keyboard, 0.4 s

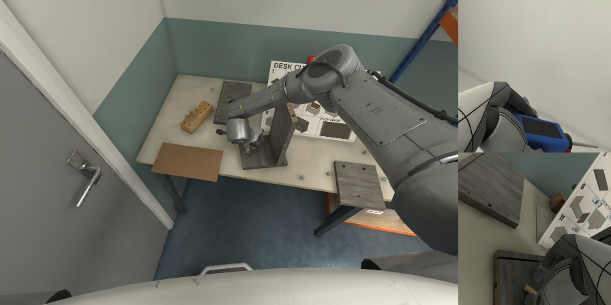R 98 744 529, 12 99 -7, 52 0 85, 9, tips 17 33 122, 18 69 124, 7 46 80, -11 44 71. L -27 -180 597, -57 59 57, -8 65 -75, 35, tips 14 -24 133, 23 -75 136, 6 -75 136, -12 -67 132. Base. Head -5 56. Camera 1570, 0 83 56, 100 0 0

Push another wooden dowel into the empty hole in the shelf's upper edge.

R> d9 f2 s5 i4 q4 j6 L> d1 x15
